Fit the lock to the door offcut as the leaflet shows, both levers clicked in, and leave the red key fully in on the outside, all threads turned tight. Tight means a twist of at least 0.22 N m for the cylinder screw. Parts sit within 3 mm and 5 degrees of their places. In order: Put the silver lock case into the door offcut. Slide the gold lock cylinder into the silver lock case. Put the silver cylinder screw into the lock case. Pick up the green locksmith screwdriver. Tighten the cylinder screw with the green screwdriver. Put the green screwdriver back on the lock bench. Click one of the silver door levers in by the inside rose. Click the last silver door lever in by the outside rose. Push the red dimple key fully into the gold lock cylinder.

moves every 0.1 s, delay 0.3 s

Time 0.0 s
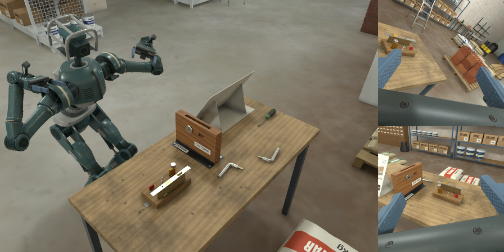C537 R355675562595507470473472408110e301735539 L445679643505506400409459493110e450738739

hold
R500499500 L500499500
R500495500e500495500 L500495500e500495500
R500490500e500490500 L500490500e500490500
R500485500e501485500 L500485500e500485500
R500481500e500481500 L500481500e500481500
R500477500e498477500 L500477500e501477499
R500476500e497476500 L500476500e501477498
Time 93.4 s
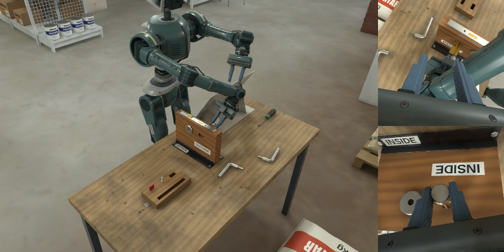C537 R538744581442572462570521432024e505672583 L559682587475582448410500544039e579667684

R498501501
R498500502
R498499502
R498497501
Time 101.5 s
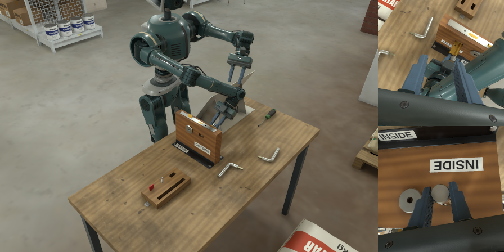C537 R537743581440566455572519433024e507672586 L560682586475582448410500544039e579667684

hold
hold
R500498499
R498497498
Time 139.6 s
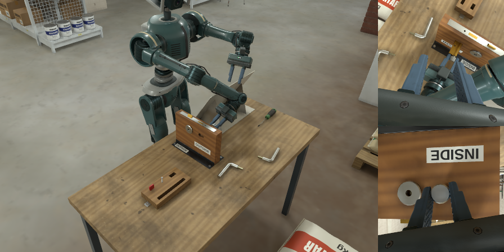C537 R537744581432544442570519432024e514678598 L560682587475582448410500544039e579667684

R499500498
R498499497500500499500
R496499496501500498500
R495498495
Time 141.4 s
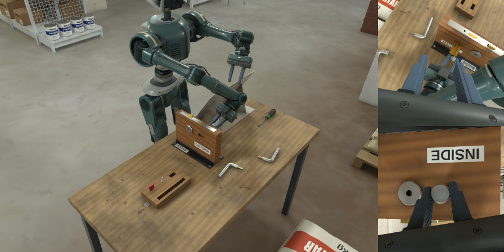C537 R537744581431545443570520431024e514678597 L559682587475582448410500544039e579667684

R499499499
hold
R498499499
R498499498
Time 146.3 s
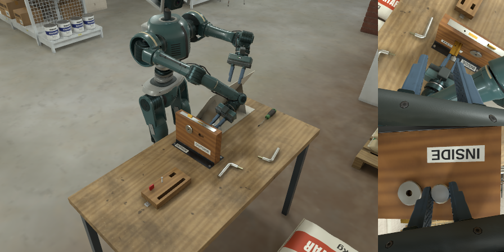C537 R537744581432545442570519432024e514677597 L560682587475582448410500544039e579667684

R494500491
R500500499500500500500
hold
hold
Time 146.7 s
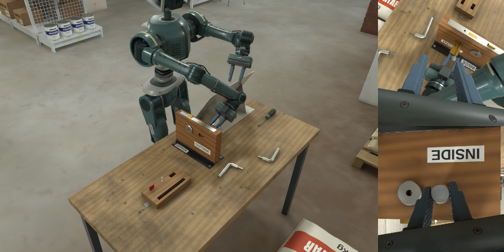C537 R537743581433546442571520433024e513676596 L560682587475582448410500543039e579667684

R498501499
hold
hold
R501499500502501498500
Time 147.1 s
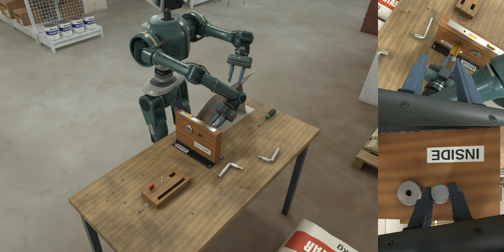C537 R537743581433547442571520433024e513676596 L559682587475582448410500544039e579667684

R502498500505501496500
R502499501507500493500
R502500501508500492500
R502501501509500490500
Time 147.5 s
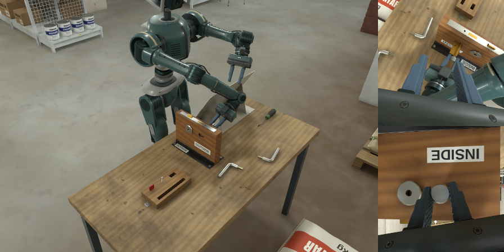C537 R537743581433548444571520433024e513675595 L559682587475582448410500544039e579667684

R502501501508500490500
R502501501506500492500
R502501501504499494500
R502501501501499497500
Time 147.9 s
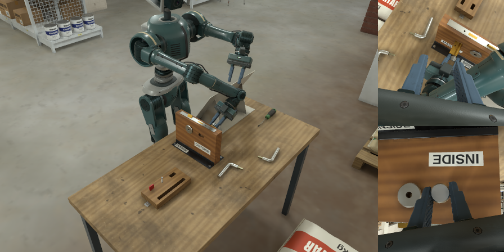C537 R537743581438561450573520435024e509670588 L559682587475582448410500544039e579667684

R502501501498499500500
R502500500497499501500
R501499500497499502500
R500498499497499502500
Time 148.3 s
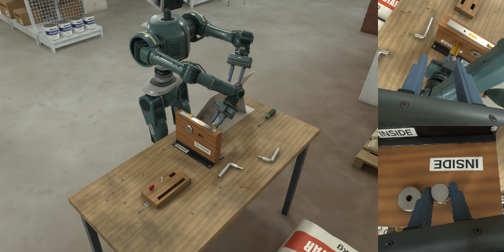C537 R537743582441566453573520435024e508670587 L559682587475582448410500544039e579667684

hold
hold
R501498499499501501500
R500498498500502500500
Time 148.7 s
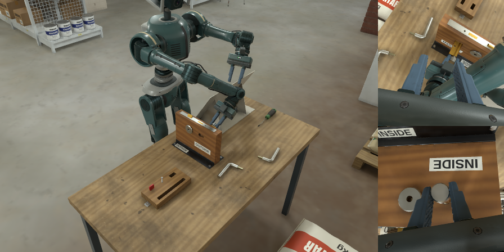C537 R537743582440563451573519435024e509670588 L560682587475582448410500544039e579667684

R500498498500502500500
R500499499499502500500
R500499500
R499499500499501500500
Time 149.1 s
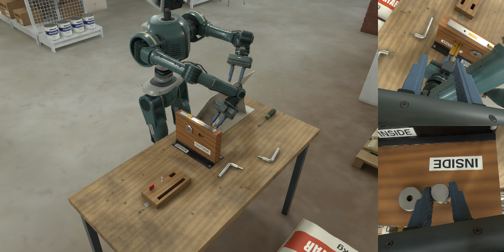C537 R537743581439564453572519433024e509670588 L560682587475582448410500544039e579667684

hold
R499499500500499500500
hold
R499499499500499500500
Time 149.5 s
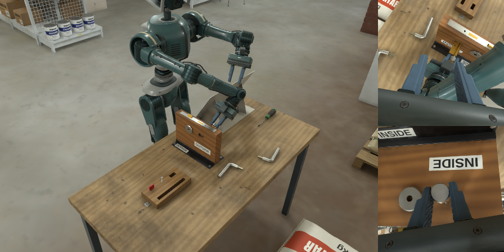C537 R537743581439564454571519432024e509670587 L560682587475582448410500544039e579667684

hold
hold
R500500499500501500500
R500500499500502500500
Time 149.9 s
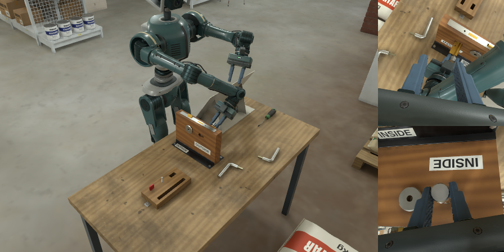C537 R537743581440565454572519433024e508670587 L560682587475582448410500544039e579667684

hold
R499500500500500500500
R499500500500499500500
R499500500500499500500
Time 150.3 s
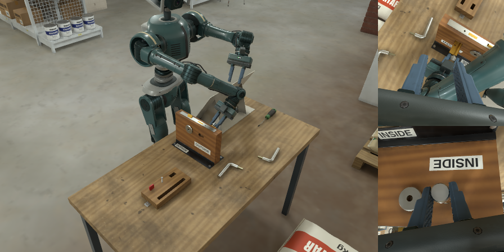C537 R537743581439565455571519432024e508670587 L560682587475582448410500544039e579667684

hold
hold
R499500499501501499500
hold
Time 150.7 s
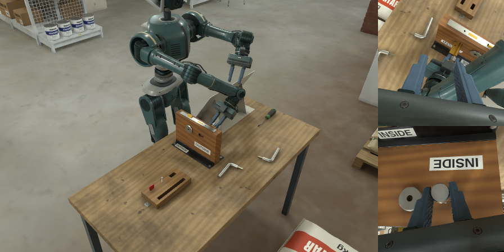C537 R537743581440565454572519433024e508670587 L560682587475582448410500544039e579667684

R500500500
hold
R500500499499500500500
hold
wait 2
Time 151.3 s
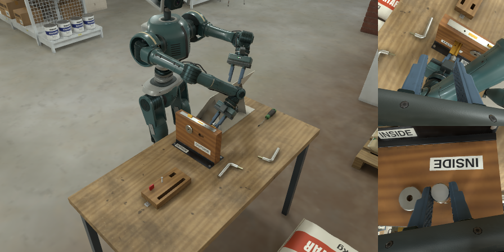C537 R537743581440565455572520433024e508670587 L560682587475582448410500544039e579667684

R500500501500500503500
R500500501500500505500
R500500502501501505500
R500500502501502503500
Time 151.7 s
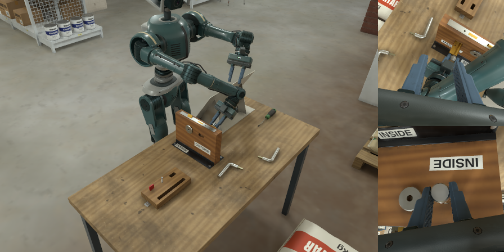C537 R537743581438564455571520433024e509670587 L559682587475582448410500544039e579667684

R500500501501501501500
hold
hold
hold
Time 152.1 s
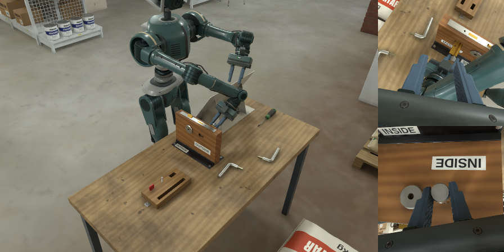C537 R537743582435562456569525432024e510672589 L560682587475582448410500544039e579667684

R499499500
hold
hold
R498499500
hold
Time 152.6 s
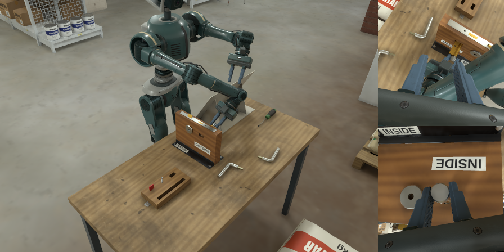C537 R537743582435563456570525433024e510672589 L560682587475582448410500544039e579667684

R499498500
R499499500
R499500500
hold
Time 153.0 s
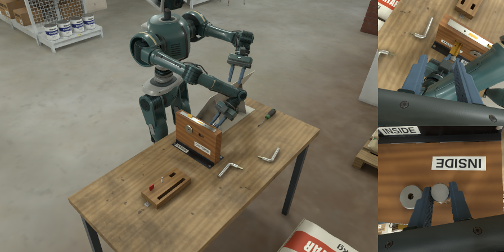C537 R537743582436563456570525433024e509672589 L560682587475582448410500544039e579667684

R500500500
hold
R500499499
hold
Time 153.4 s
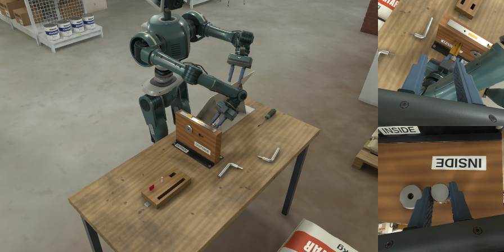C537 R537743581435562456569525432024e509672589 L560682587475582448410500544039e579667684

R499499498
R498500498500499500500
R497500497500498500500
R496500497
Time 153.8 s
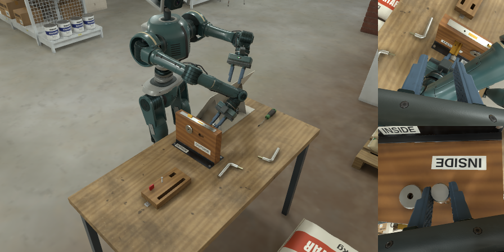C537 R537743581435562457569525432024e509672589 L559682587475582448410500544039e579667684

R496500496500499500500
R497500496
R497500496
R497500495
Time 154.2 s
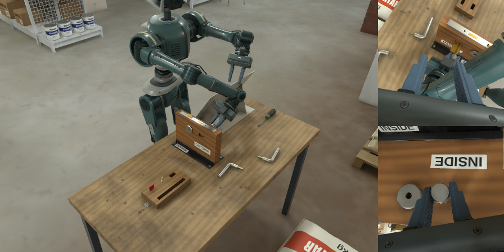C537 R535743580436562456570525434024e508671587 L559682587475582448410500544039e579667684

R496500495
R497500496500499500500
R497500496
R497500496
